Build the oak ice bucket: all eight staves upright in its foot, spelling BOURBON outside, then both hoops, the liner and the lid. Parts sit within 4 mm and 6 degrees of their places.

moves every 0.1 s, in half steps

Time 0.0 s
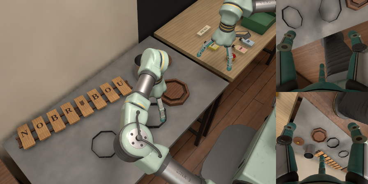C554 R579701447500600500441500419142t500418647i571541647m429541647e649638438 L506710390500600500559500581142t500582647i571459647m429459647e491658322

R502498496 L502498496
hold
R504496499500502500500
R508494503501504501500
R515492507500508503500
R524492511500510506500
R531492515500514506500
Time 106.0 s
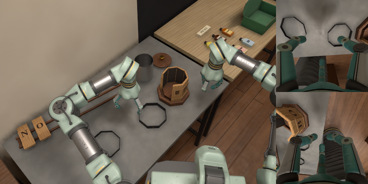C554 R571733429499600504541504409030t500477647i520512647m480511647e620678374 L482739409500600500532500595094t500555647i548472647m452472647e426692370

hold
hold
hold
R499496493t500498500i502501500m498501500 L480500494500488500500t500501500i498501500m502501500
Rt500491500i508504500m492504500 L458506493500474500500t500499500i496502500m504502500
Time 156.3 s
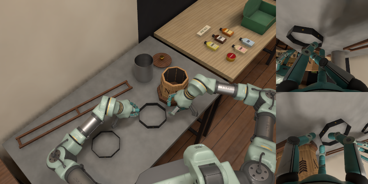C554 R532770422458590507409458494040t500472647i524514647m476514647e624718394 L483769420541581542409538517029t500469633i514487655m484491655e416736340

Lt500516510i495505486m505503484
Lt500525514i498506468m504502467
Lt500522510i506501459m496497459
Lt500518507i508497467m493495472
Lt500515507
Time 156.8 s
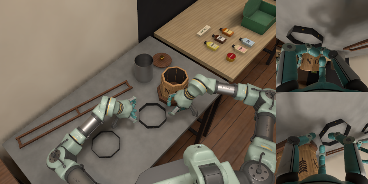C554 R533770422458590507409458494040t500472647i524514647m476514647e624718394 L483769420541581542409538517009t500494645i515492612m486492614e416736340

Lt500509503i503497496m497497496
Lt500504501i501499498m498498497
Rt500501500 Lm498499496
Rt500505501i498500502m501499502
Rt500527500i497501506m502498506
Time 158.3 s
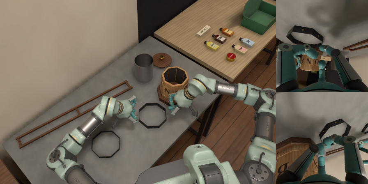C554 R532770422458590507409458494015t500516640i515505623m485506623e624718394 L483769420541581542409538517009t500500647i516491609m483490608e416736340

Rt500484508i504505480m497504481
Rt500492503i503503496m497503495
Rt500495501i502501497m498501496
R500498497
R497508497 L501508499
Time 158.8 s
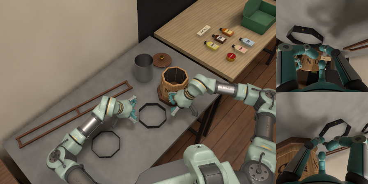C554 R533770422458590507409458494009t500500647i517509608m484509609e624718394 L483769420541581542409538517009t500500647i516491609m483490608e416736340

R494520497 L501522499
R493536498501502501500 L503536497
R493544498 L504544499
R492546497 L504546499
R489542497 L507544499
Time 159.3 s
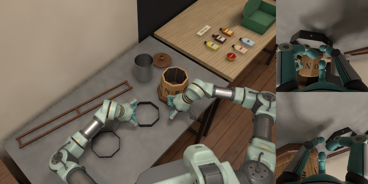C554 R531777422457590507410458494009t500500647i517509608m484509608e623722394 L484777420541581542409538517009t500500647i516491609m483490608e418740339

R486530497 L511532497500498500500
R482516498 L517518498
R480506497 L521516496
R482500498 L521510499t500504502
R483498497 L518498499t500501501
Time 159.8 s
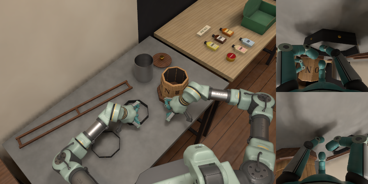C554 R527781422457590507410458494009t500500647i517509608m484509608e620725395 L487781420541581542409538517009t500500647i516491608m483490608e420743340

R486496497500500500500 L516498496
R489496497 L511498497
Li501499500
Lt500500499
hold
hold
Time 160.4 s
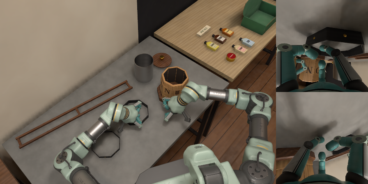C554 R526781422457590507410458494009t500500647i517509608m484509608e618725395 L489781420541581542409538517010t500500646i516490608m483490608e421743341

R499478499 L500478497
R490458501503498500500 L497456497
R464432509514496500500 L473430501
R434420518525494501500 L443420504500498500500
R412424523534494501500 L403424512500496500500i500501500
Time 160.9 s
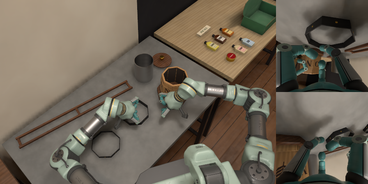C554 R519771424457589514410458489009t500500647i517509608m484509608e614721397 L484771421541581542409537516010t500500646i517490608m483490608e418738341

R409440526534494501500 L377438515
R435480515525496501500 L369460516501496499500
R466512508 L379480515501496499500
R493522501 L421508509
L462526503
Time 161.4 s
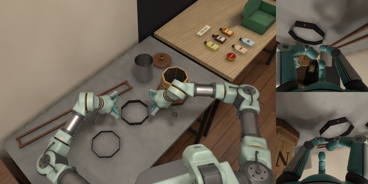C554 R508769427456586525410460481009t500500647i517509608m484509608e604719401 L460766424540580544409538514010t500500646i517491608m483490608e410732335

R504502499 L492528500
hold
L501502499
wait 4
L503496497
hold
hold
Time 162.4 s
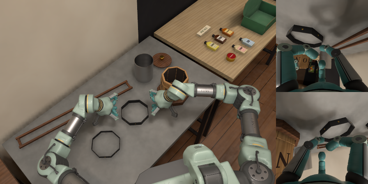C554 R509769427456586525410460481009t500500647i517509608m484509608e604720400 L460769424540580544409538514010t500500646i517491608m483490608e410733334

hold
R501510499e497504500 L504510499
R500522497e494510500 L504522499
R499538499 L506538497499498501500
R496544498 L506544497
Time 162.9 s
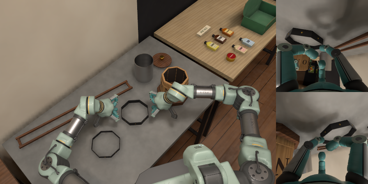C554 R509773427456586525410460481009t500500647i517509608m484509608e604721400 L460773424540581544408538513010t500500646i517491608m483490608e411735334

R493546498 L506546497
R492544497501500501500 L509546497
R487532495 L513534499
R485520495 L518520499
R483506497 L518506499
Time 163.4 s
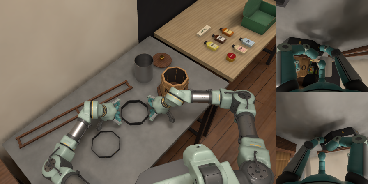C554 R506781427456586525411459481009t500500647i517509608m484509608e602727400 L462781424539581544408538513010t500500646i517491608m483490608e412740333

R483502497 L518500499
R484498498 L518498499
R484498498 L518498499
R490496498
Rt500501499 Lt500499500
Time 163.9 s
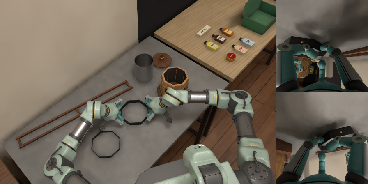C554 R503781427456586525410460481011t500497648i517509608m484509608e599727400 L465781424539581544408537512011t500502647i517491608m483490608e414741334

Rt500503499 Lt500497500
Rt500504498
Lt500496499
R497496497t500505498 L508496500t500496498
R496482498t500505497 L510484499t500496498
R497466497t500506497 L510466499t500495498e498478510
R499442499 L511444500
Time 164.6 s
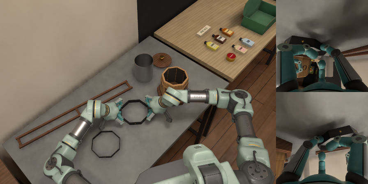C554 R503780427456586525410460481012t500497648i517509608m484509608e599726400 L465780425539581544408537512012t500503649i517491608m483490608e413740335

R503424500t500508496 L513424502t500493496
R513408505500498503500e514446506 L521410505500502497500t500493496
R522400512500496506500t500509496e523444503 L531400509502502496500t500492496
R533392521500494508500t500509495e540444498 L542394518502502493500t500492495
R543386525500494511500t500509495 L550386524502504490500
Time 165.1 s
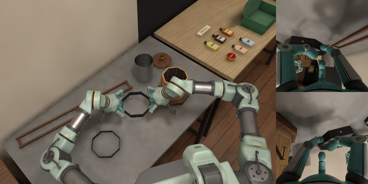C554 R507763429454585525411458480010t500498648i517509608m484509608e603716401 L468763426540580544409538513011t500503648i517491608m483490608e413730339

R549382528500494511500 L557382528500504489500t500491495
R552380531500494511500 L563380529500504489500t500491495
R556382535500492511500t500508496 L568384532502502490500
R563388540500492511500 L574390534502502490500
R577410546500490511500 L588410543502502490500t500491495
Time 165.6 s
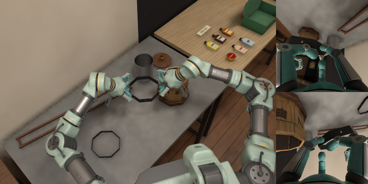C554 R518740437447582522415452477010t500499647i517509608m484509608e614706399 L479740433546577544412544514010t500501647i517491608m483490608e420718349

R589432556500490511500t500509495 L601432551502502490500
R602462564500490511500 L613464558502502490500
R606486568500490511500 L619486561502502490500
R606508568500492511500 L620508563502502490500
R602518566498492510500 L617518560503500489500
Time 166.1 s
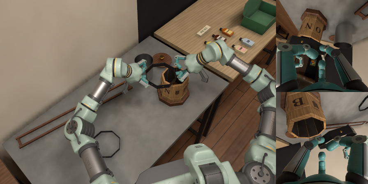C554 R540732450440578518421446472009t500500647i517509608m484509608e625705394 L500732446551574544415550515010t500500647i517491608m483490608e438713362

R593526560498492510500t500508495 L609526554503500489500
R581530550498492510500 L598530545503500489500t500491495
R553532533 L570532530
R526532516501496504500 L545532515
R503520503 L523520503
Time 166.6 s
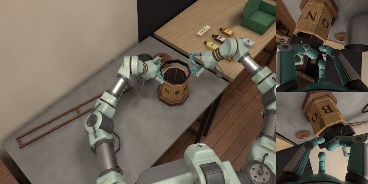C554 R557739461436575515425441470010t500501646i517509608m484509608e629709392 L517739455554571545417554514010t500499646i517491608m483490608e453717368

hold
hold
hold
Rt500507496
R490498493 L511498495t500493496
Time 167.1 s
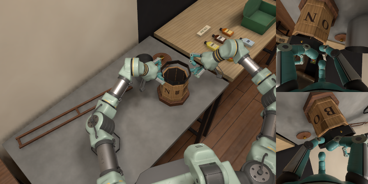C554 R557741462436575516425442470010t500501646i517509608m484509608e629710392 L517741456554571545417554515010t500499646i517491608m483490608e454718368

R490504493500496503500 L510504493
R489514491 L510514490500500500500
R489520491 L509520489
R489526491t500506496 L509524492
R489528491 L509528495
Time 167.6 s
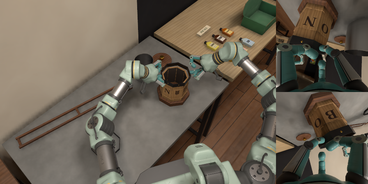C554 R557745461435575515425441469010t500501646i517509608m484509608e630712391 L517745455553571545417554514010t500499646i517491608m483490608e453720368

R487532493 L509532495
R489532494 L509534495
R489530494 L509530495
R489524494 L507526496t500494496
R489524494t500507497 L507526496
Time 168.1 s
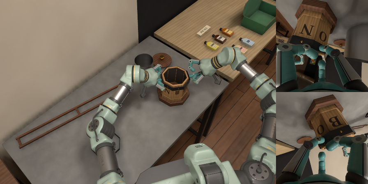C554 R557753461435575515425441469009t500500646i517509608m484509608e630716391 L517752455554571545417554514010t500499646i517491608m483490608e453725367

R489530494 L507530496t500494497
R489538494 L509538495
R489546494 L509548495
R489550494t500506496 L507552496
R490550493 L507552496
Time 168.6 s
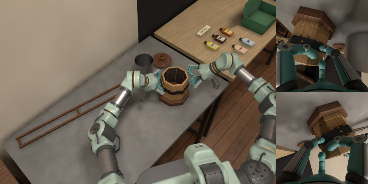C554 R557762461435575515425441469009t500500647i517509608m484509608e630720390 L517762455554571545417554514010t500500647i517491608m483490608e454730366

R489546494 L507546496
R490536493 L509536495
R489528494 L509528495
R490520493 L509520495
R489514494 L509516495
